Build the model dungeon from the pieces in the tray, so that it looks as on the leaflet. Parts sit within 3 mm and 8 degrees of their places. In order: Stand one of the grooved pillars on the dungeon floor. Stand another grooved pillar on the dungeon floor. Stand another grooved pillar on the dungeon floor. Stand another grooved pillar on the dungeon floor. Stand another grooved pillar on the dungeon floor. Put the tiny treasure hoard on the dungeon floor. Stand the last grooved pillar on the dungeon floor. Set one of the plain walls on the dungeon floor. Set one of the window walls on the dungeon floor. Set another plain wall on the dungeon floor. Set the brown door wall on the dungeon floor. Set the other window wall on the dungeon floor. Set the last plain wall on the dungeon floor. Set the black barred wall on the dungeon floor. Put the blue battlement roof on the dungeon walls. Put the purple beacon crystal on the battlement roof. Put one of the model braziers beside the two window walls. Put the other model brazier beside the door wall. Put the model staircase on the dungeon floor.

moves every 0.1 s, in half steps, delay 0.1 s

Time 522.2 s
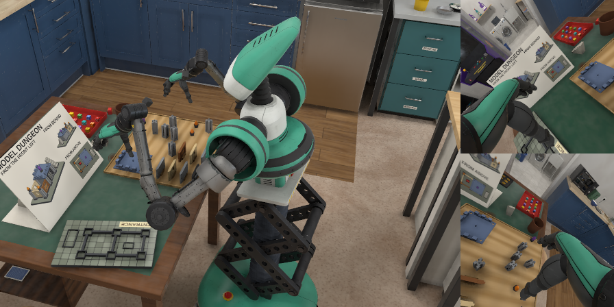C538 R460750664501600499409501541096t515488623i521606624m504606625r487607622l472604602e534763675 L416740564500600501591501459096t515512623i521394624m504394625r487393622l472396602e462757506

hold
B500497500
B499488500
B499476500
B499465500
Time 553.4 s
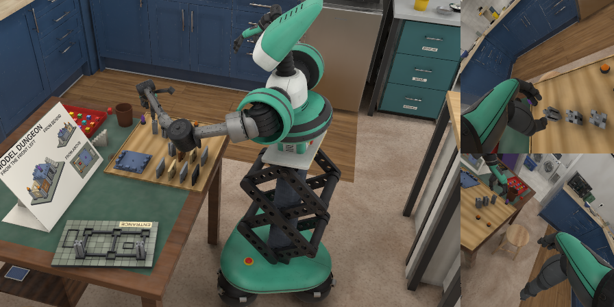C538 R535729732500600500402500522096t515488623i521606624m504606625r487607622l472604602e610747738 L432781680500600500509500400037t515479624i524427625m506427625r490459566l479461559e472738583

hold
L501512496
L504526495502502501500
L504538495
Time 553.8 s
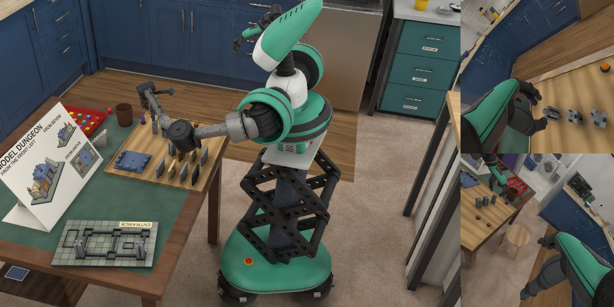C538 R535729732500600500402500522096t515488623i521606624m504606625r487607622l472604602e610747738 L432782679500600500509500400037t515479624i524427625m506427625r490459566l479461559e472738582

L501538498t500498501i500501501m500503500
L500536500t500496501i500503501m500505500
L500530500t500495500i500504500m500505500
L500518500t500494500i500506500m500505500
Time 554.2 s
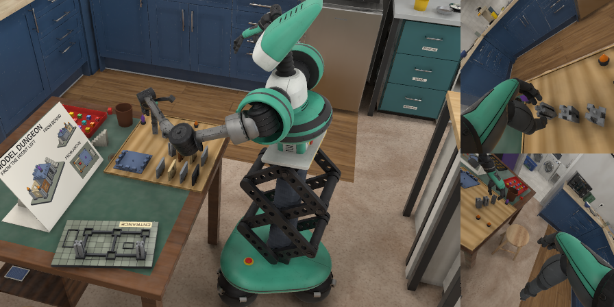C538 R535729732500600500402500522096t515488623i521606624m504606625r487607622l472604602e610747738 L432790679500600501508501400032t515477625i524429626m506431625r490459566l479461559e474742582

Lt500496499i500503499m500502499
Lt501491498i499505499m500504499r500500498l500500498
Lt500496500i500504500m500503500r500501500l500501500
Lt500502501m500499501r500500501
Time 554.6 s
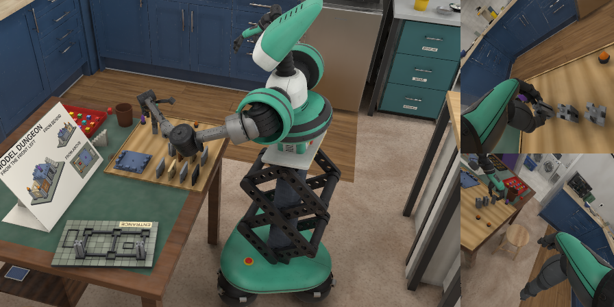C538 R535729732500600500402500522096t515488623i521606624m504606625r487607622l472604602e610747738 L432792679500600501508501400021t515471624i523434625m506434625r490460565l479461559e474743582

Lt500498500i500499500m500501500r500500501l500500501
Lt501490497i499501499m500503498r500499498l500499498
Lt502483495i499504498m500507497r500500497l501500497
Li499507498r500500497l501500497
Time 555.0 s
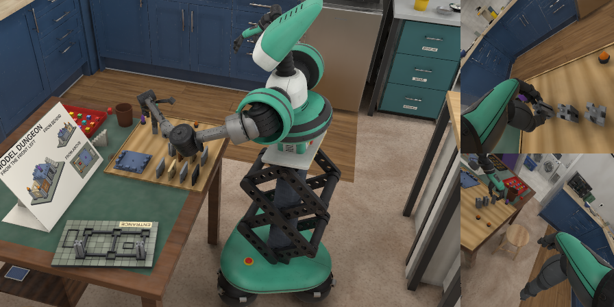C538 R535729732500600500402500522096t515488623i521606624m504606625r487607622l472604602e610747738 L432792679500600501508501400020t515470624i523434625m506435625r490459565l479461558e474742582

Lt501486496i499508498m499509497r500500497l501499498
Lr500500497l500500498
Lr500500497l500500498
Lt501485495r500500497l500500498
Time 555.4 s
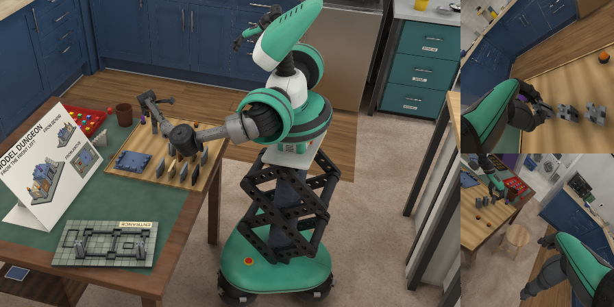C538 R535729732500600500402500522096t515488623i521606624m504606625r487607622l472604602e610747738 L432792679500600501508501400019t516469624i523435625m506436625r490460561l479460555e474742582

hold
L501496498i500507498r500499497l500499498
L501480496
L499462491500498500500
L492448469500492500500r499499499l500499499
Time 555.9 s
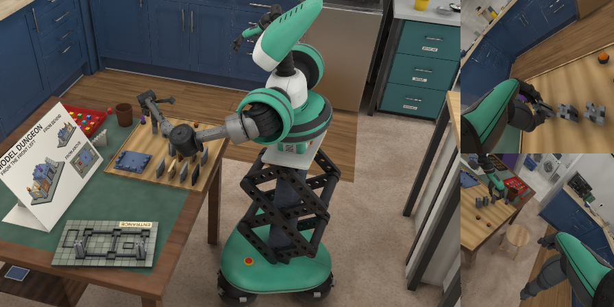C538 R535729732500600500402500522096t515488623i521606624m504606625r487607622l472604602e610747738 L432790678500600501508501400019t516469624i524435625m506435625r491459558l479460552e474742581

L485448441500484500500
L476466414500476500500e496486419
L473486400499472497500t500485495r500499499l500499499e504490410
L471498393499470497500e513494409
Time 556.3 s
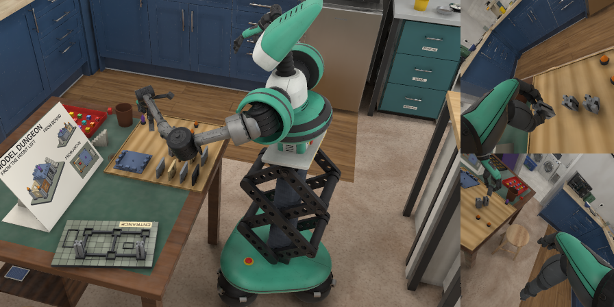C538 R535729732500600499402500522096t515488623i521606624m504606625r487607622l472604602e610747738 L429781668499600501519501402019t516469624i524435625m506435625r490458557l478459552e473739570

L471502393498470499500e520494411
L471500393500470500500e522490417
L473502394500472500500e525486420
L473500394498470499500
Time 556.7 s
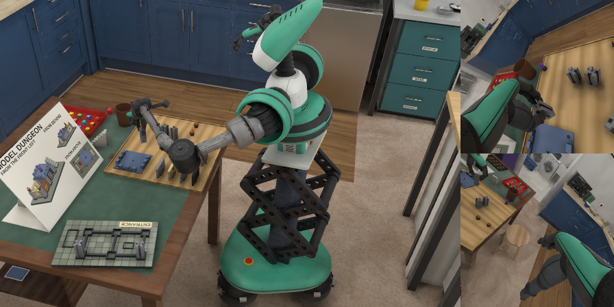C538 R535729732500600500402500522096t515488623i521606624m504606625r487607622l472604602e610747738 L423781645500600501540501408019t515469624i524436625m506435625r490458556l478458551e476737551

L471500393499470497500
L471500393501470498500
L473500394500472500500
L473500394498470499500
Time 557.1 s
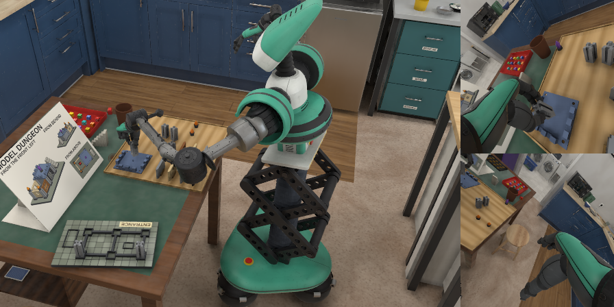C538 R535729732500600500402500522096t515488623i521606624m504606625r487607622l472604602e610747738 L417781622500600501559500419019t515469624i524436625m506435625r490458556l478458551e483734536

L471500393498470499500
L471500393498470499500m500507498r500499500
L474502392498470499500
L471500393500470500500
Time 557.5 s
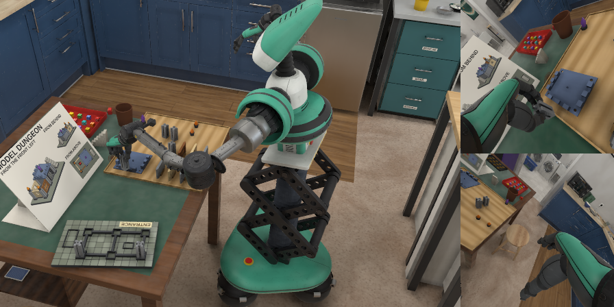C538 R535729732500600500402500522096t515488623i521606624m504606625r487607622l472604602e610747738 L411781600500600500575500434019t515469624i524436625m506435625r490457556l478458551e490729525

L471500393500470500500
L471500393498470499500
L473500394498470499500
L473500394499472502500
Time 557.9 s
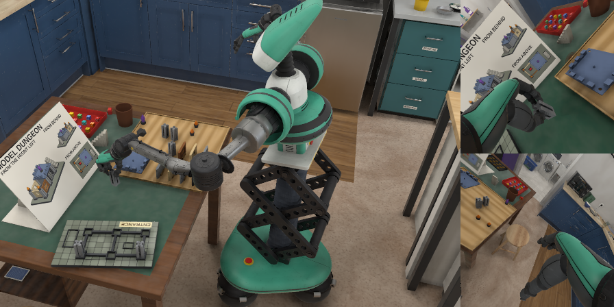C538 R535729732500600500402500522096t515488623i521606624m504606625r487607622l472604602e610747738 L405782577501600500588499452019t515469624i524436625m506435625r490457556l478458551e496724519

L473500394499472502500
L473500394500470500500
L471500393498470499500t502486496i499508498m500508497
L471500393498470499500
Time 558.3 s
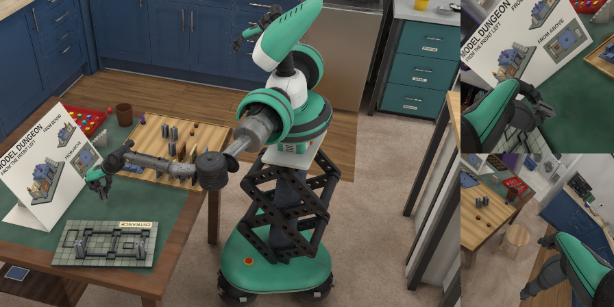C538 R535729732500600500402500522096t515488623i521606624m504606625r487607622l472604602e610747738 L399782555501600500596499472019t514469624i524436625m506435625r490457556l478458551e500720516

L472500396498470499500
L475504401499472502500
L478508411499474502500
L486518439498482499500
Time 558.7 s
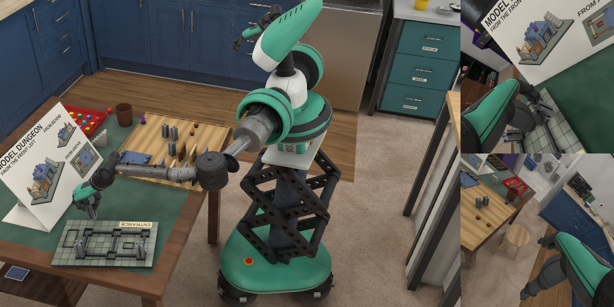C538 R535729732500600500402500522096t515488623i521606624m504606625r487607622l472604602e610747738 L393783533501600500600499493019t515469624i524436625m507435625r490457556l478458551e500721516

L491526471498492499500
L497520490
hold
hold
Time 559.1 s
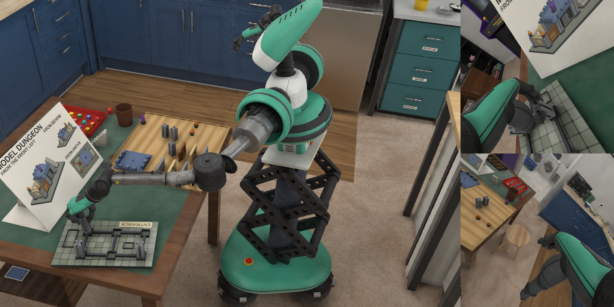C538 R535729732500600500402500522096t515488623i521606624m504606625r487607622l472604602e610747738 L391787524501600499600499501019t515469624i524436625m507435625r490457556l478458551e498723517

hold
L500500500
Lt503485495
L499500502499498502500
L501500503500496504500
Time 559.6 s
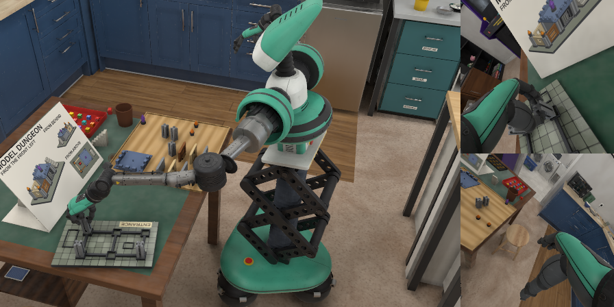C538 R535729732500600500402500522096t515488623i521606624m504606625r487607622l472604602e610747738 L391787524501600499600499501019t515469624i524436625m507435625r490457556l478458551e498723517

L503500503500496506500
L503500503500496506500
L503502503500496506500
L501508503
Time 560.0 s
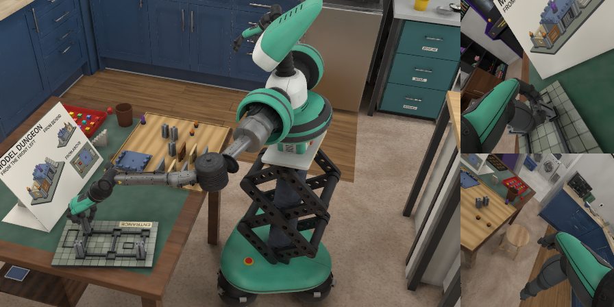C538 R535729732500600500402500522096t515488623i521606624m504606625r487607622l472604602e610747738 L392787524497600499600503504019t516469624i524436625m507435625r490457556l478458551e500722516

L500510500
L500512500
L500512500
L499512502
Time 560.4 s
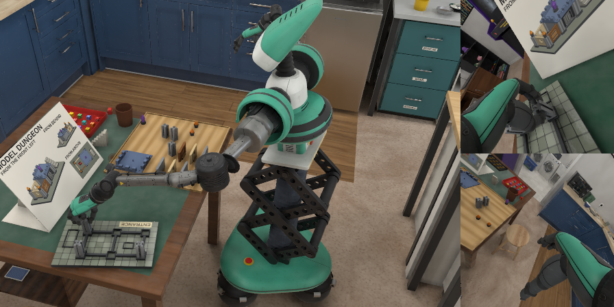C538 R535729732500600500402500522096t515488623i521606624m504606625r487607622l472604602e610747738 L392789525496600499600504505019t516469624i524436625m507435625r490457556l478458551e500722516

L500508500
hold
hold
hold
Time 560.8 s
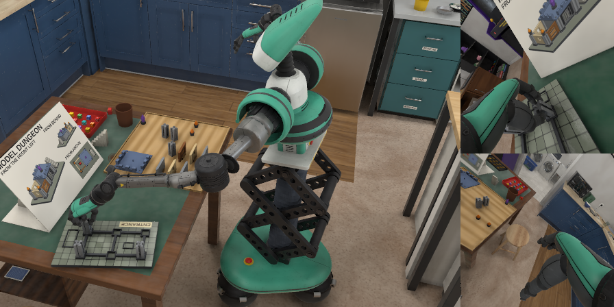C538 R535729732500600500402500522096t515488623i521606624m504606625r487607622l472604602e610747738 L392790525496600499600504504019t516469624i524436625m507435625r490457556l478458551e500722516

Lt501489497i499506498m500505498
Lt500496499i500502499m500502499
Lt500501500i500499500m500499500
Lt500501500i500498500
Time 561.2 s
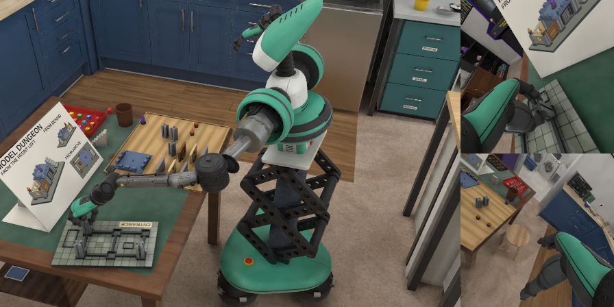C538 R535729732500600500402500522096t515488623i521606624m504606625r487607622l472604602e610747738 L392791525496600499600504504020t515470624i524436625m507435625r490457556l478458551e500722516

Lt500501500i500498500m500498500
Lt500502500i500497500m500497500
Lt500505500i500495500m500495500r500501501l500501501
Lt500506500r500500503l501503503
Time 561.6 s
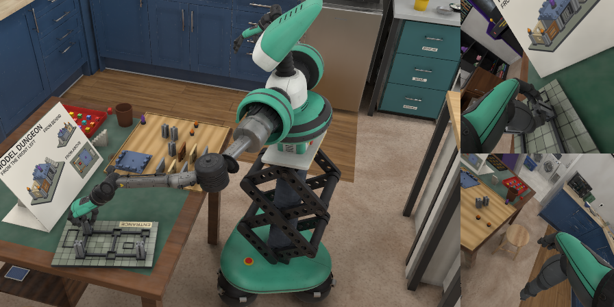C538 R535729732500600500402500522096t515488623i521606624m504606625r487607622l472604602e610747738 L392791525496600499600504504025t515472624i524432625m507432625r490457556l478458551e500723516

Lr500502506l501503504
Lr500501503l501501505
L500496500r500503504l500500504
L500480500r500502504l500500502
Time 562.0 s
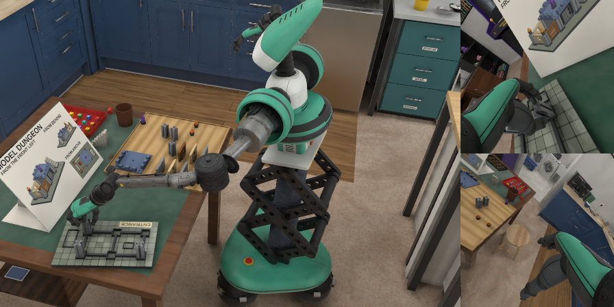C538 R535729732500600500402500522096t515488623i521606624m504606625r487607622l472604602e610747738 L392791525496600499600504504034t515477624i524429625m507429625r490459561l479461556e500723516

L502462505500502500500t500502501i500498501m500498500l500500502
L510452525498510499500l500500502
L518454549498520499500i500499500r500499502
L525470571500530500500
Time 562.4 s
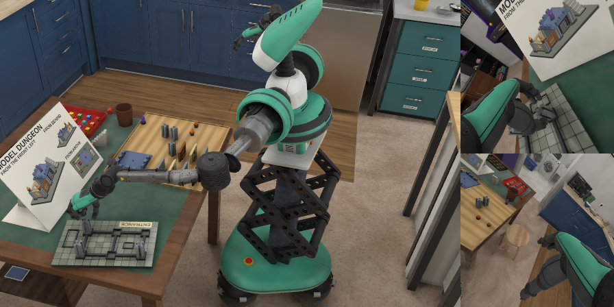C538 R535729732500600500402500522096t515488623i521606624m504606625r487607622l472604602e610747738 L393783528496600498600504500037t515479625i524427626m507427625r490461565l478461558e501720515

L530488581499534497500l501500501
L532500586499536497500
L531500588501538498500
L531500588501538498500
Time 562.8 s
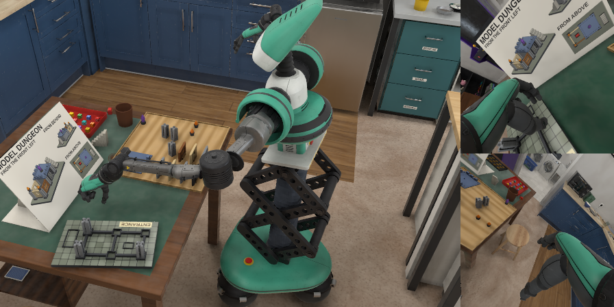C538 R535729732500600500402500522096t515488623i521606624m504606625r487607622l472604602e610747738 L399781545496600498597503475037t515479625i524428625m507427625r490460566l479461559e503717513

L531500588499538497500
L531500588499538497500
L532500586501538498500
L532500586501536498500e486508510
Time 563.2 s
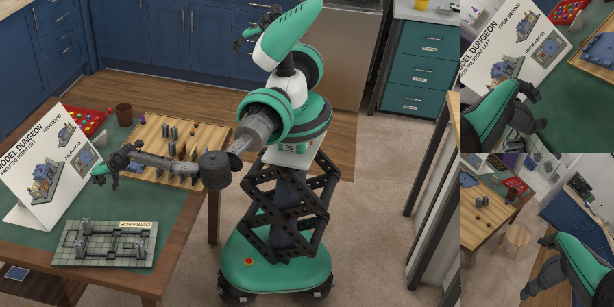C538 R535729732500600500402500522096t515488623i521606624m504606625r487607622l472604602e610747738 L406781564497600498586502449037t515479625i524428625m507427625r490460566l479461560e502718514

L532500586501536498500
L531496588501538498500
L531502588499538497500
L531500588500536500500
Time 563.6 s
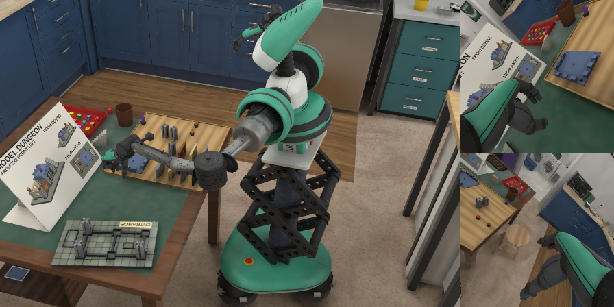C538 R535729732500600500402500522096t515488623i521606624m504606625r487607622l472604602e610747738 L413781583498600499569501428037t515479625i524428625m507427625r490460566l479461560e499721517

L531500588500536500500
L532498586501538498500
L531498588501538498500
L531500588501536498500
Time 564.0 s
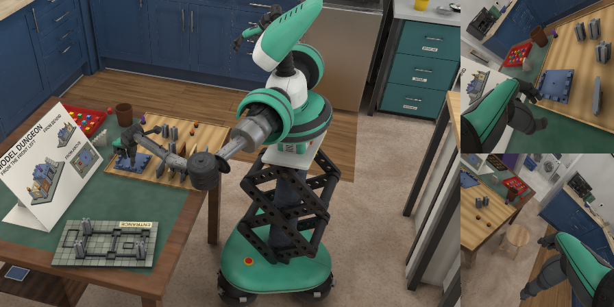C538 R535729732500600500402500522096t515488623i521606624m504606625r487607622l472604602e610747738 L419781601498600499547500412037t515479625i524428625m507427625r490460566l479461560e493727522

L531500588501536498500
L532500586499536497500e465520549
L532500586498538499500
L532498586500538500500
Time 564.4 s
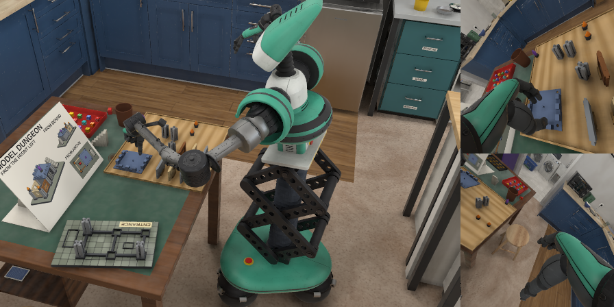C538 R535729732500600500402500522096t515488623i521606624m504606625r487607622l472604602e610747738 L426781620499600499522499403037t515479625i524428625m507427625r490460566l479461560e486733532

L532500586501536498500
L534500587501536498500
L533500589501536498500
L531498588500538500500
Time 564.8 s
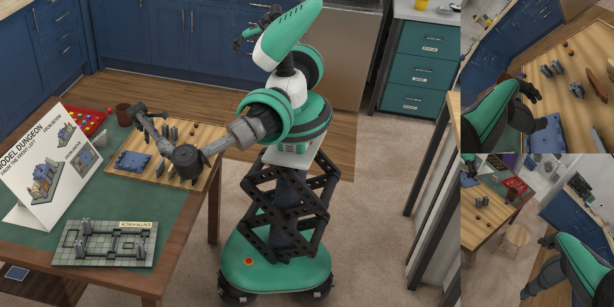C538 R535729732500600500402500522096t515488623i521606624m504606625r487607622l472604602e610747738 L433781638499600499495499400037t515479625i524428625m507427625r490460566l479461560e479737545

L532498586500538500500e476504581
L532498586501536498500e479500584
L532498586501536498500e484498588
L531500584502534501500
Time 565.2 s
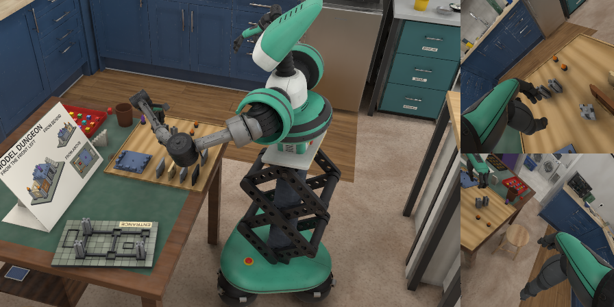C538 R535729732500600500402500522096t515488623i521606624m504606625r487607622l472604602e610747738 L439780657500600499468499405037t515479625i524428625m507427625r490460566l479461560e473738563

L528500574502532501500
L520504554500522500500
L513508533500514500500
L505508515
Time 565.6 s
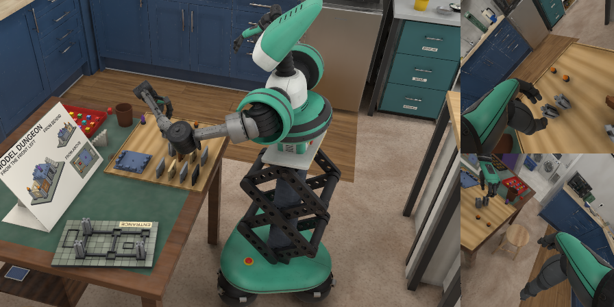C538 R535729733500600500402500522096t515488623i521606624m504606625r487607622l472604602e610747738 L444781671500600499450499413037t515479625i524428625m507427625r490460566l479461560e472738580

hold
hold
L501498498500500500500
L500500500
L500510500
